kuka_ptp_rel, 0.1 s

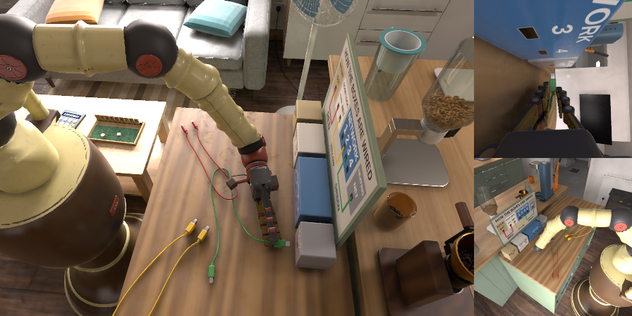R joints -16 47 40 67 -87 86 65, 690 -100 42, 25 -96 -9, 1 -9 100, 13. Torso joints 232. Base. Camera 635 -382 768, -6 58 -81, 100 9 -1

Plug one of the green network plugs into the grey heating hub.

PTP_REL {A1 -0.04, A2 0.63, A3 -0.18, A4 -0.54, A5 0.02, A6 0.58, A7 -0.18}
GRIP(0.0)
